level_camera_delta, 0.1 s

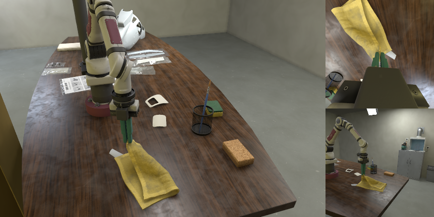R -116 495 634, 0 100 0, -99 0 11, 4. Camera 603, 0 52 86, 100 0 0

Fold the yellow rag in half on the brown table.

R480543510500510500496
